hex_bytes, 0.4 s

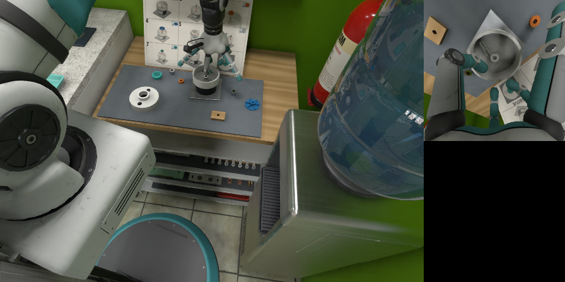R 13 601 724, 1 100 0, 34 0 94, 47, tips 0 -32 133, 113 -36 129, 18 25 133, -18 25 133, -113 -36 129. Base. Camera 704, 1 83 55, 100 -2 0

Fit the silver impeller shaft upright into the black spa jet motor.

8595C77C97EE7FC6F1C9D8008278038008008007E07D48018207D4801800800800800800800
